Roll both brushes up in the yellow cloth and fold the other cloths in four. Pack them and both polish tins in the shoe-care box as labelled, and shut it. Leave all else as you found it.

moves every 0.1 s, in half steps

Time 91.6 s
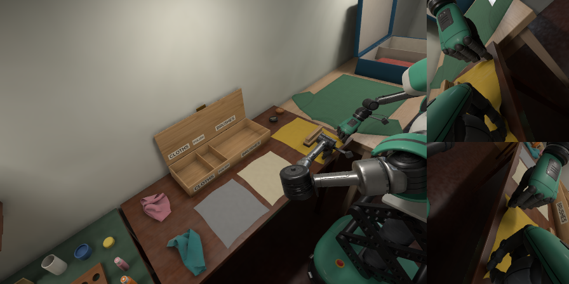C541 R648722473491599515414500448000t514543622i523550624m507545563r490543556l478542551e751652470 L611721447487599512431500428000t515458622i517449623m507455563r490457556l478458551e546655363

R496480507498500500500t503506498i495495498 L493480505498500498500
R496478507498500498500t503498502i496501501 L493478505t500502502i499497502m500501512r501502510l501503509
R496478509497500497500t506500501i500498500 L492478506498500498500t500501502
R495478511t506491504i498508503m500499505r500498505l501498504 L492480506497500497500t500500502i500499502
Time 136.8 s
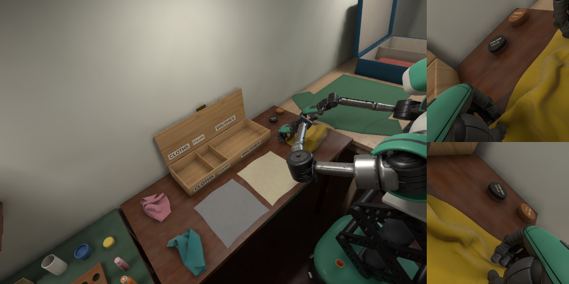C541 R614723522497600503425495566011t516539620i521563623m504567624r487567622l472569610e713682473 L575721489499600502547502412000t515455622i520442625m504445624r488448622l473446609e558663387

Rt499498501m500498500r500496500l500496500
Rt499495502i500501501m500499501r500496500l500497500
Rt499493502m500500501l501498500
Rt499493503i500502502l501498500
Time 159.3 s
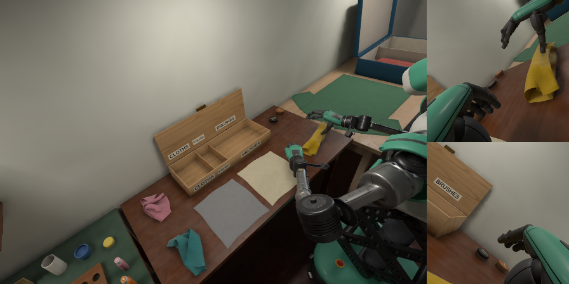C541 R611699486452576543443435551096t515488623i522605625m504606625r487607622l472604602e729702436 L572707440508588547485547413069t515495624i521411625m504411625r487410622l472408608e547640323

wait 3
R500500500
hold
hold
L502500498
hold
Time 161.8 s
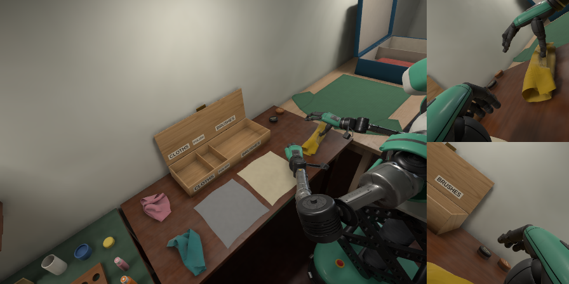C541 R610702486452576543443435551096t516488623i522605625m504606625r487607622l472604602e728703436 L572707439508588546485547413070t515496624i521411625m504411625r487410622l472408608e547640323

R500510500
R502510498
R502510498
R502510498
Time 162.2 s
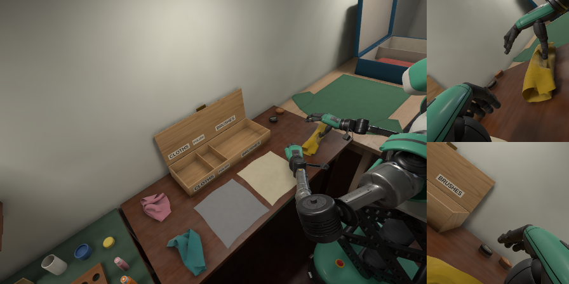C541 R611704486452576543443435551096t516488623i522605625m504606625r487607622l472604602e729703434 L572707439508588546485547413070t515496624i521411625m504411625r487410622l472408608e547640323

R502512498
R502512498
R502512498
R503510497
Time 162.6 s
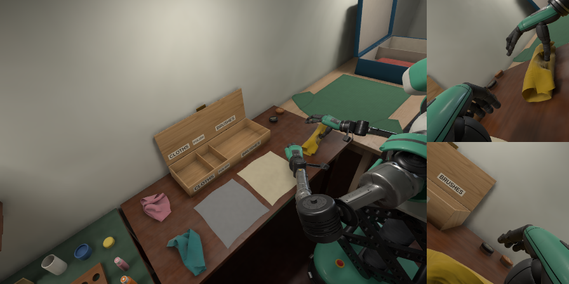C541 R611706486451576543443435551096t516489623i522605625m504606625r487607622l472604602e729703433 L572707439508588547485547413070t515496624i521411625m504411625r487410622l472408608e547640323

R502514498t499499500e504498501
R500516500e504498501
R500514500500500500500e501500496
R500510498
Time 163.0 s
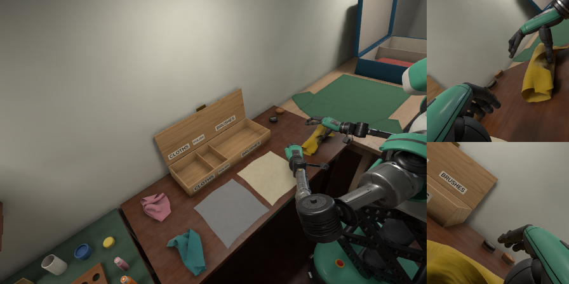C541 R612709485452577543443436551096t514487623i522605624m504606625r487607622l472604602e730703432 L572707440508588546485547413070t515496624i521411625m504411625r487410622l472408608e547640323

R502510498t501500500
R502510498
R501510496
R500510498
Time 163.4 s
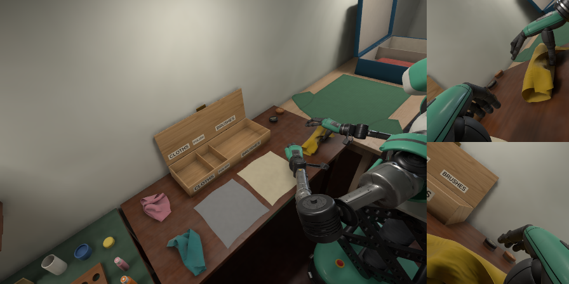C541 R612712485452576543443436551096t515487623i522605624m504606625r487607622l472604602e730703431 L572707439508588546485547413070t515496624i521411625m504411625r487410622l472408608e547640323

R500508498
hold
hold
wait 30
R505500495
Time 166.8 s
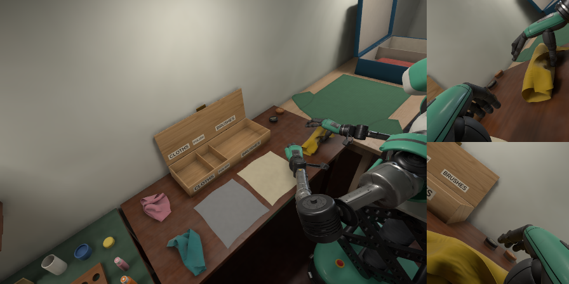C541 R612712485452576543443436551096t515487623i522605624m504606625r487607622l472604602e730703430 L572707439508588546485547413070t515496624i521411625m504411625r487410622l472408608e547640323

R509500490
R514498485
R516498483
R517498481
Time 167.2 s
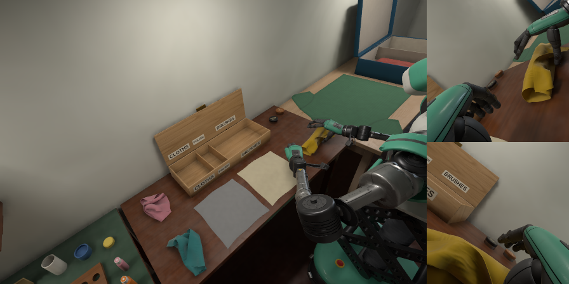C541 R614712482452576543443435551096t515487623i522605624m504606625r487607622l472604602e733703428 L572707439508588546485547413070t515496624i521411625m504411625r487410622l472408608e547640323

R515500481
R515498481
R513496480
R511496478
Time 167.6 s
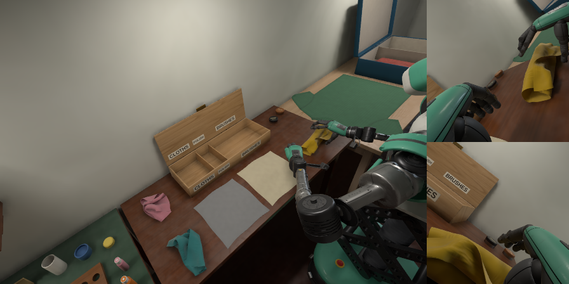C541 R617712479452576543443435551096t515487623i522605624m504606625r487607622l472604602e736702424 L572707439508588546485547413070t515496624i521411625m504411625r487410622l472408608e547640323

R509494477
R507494477
R507492479
R506494483
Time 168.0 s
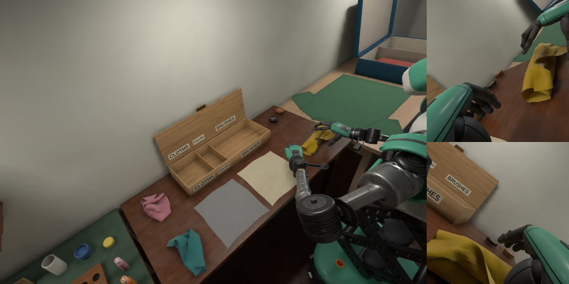C541 R619711474452576543443435551096t515487623i522605624m504606625r487607622l472604602e738701420 L572707439508588546485547413070t515496624i521411625m504411625r487410622l472408608e547640323

R505496487
R502498492
hold
hold
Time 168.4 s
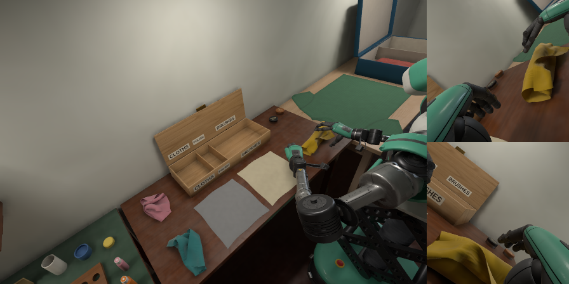C541 R620710472452576543443435551096t515487623i522605625m504606625r487607622l472604602e739701419 L572707439508588546485547413070t515496624i521411625m504411625r487410622l472408608e547640323

hold
hold
hold
hold
hold
hold
R500498500
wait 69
R504498501497498495500t500502501i499499500m500499500r501498500l500499501
R508498502494496492500t500505502i499497501m500496501r501497500l500498501
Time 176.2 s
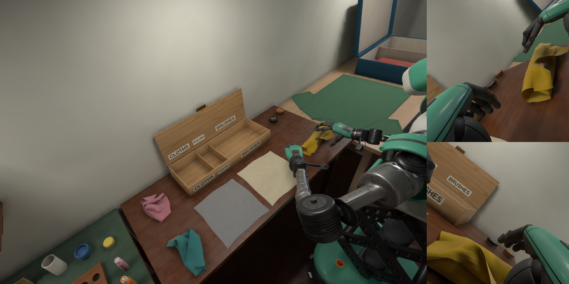C541 R620710472452577542442436551096t515487623i521604625m504606625r487607622l472604602e739701420 L572707439508588546485547413070t515496624i521411625m504411625r487410622l472408608e547640323

R514496503491496488500i500497501r500496500l500497502
R516494504487496485500t500507501m500497500r500498500l500499500
R516492502486494482500i500498500m500496500r500496500l500499501e514480565
R516494502486492482500t499504500m500496500r500496500l500498501
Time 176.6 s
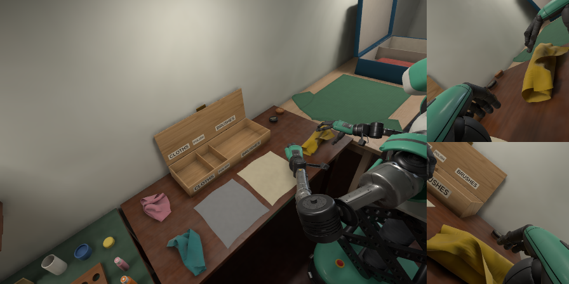C541 R623709472459585534435447554091t516495625i521601626m504601625r488603622l472601604e741698430 L572707439508588546485547413070t515496624i521411625m504411625r487410622l472408608e547640323

R518496502484492482500t499503500i500497500m500495500r500496500l500495503
R516494502486492482500t500503500i500497500m500495500r500496500
R513494499488494483500t500503500i500497500r500496500l500499501
R509496498489494485500i500497500r500496500l500498501
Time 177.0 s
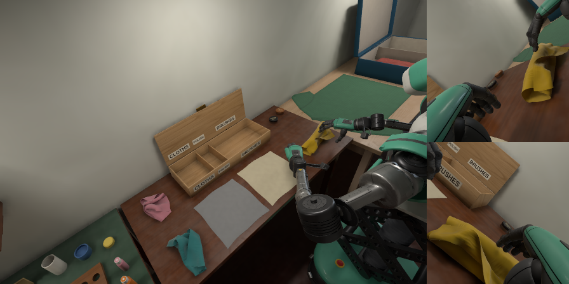C541 R626709472468591524427459555083t515498625i521597626m504596625r488598622l472597606e742694441 L572707439508588546485547413070t515496624i521411625m504411625r487410622l472408608e547640323

R507500497491496488500t500503501i500501500
R505504497492496488500t500509501i500498500m500497500
R505510497492496490500t500500499i500502500m499500500
R502512498492496490500t500504500i500498500m500499500
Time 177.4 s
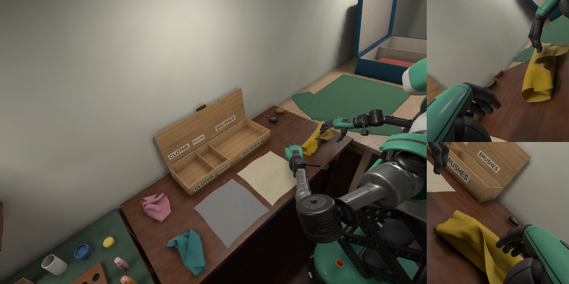C541 R628710471476596517421471555074t515505625i521595626m504593625r488595622l472596607e741693445 L572707439508588546485547413070t515496624i521411625m504411625r487410622l472408608e547640323

R503514497495496493500t500495499i500499499m500501500
R501514494497498495500
R500512492
R494510488t500498500
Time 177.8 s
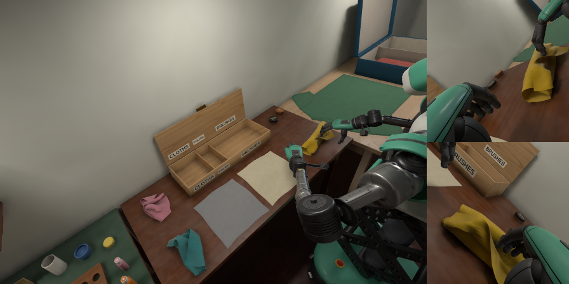C541 R628713470480597514419475554078t515500624i521594625m504594625r488595622l472596607e740693446 L572707439508588546485547413070t515496624i521411625m504411625r487410622l472408608e547640323

R488510483
R482508480
R481506477
R481508477
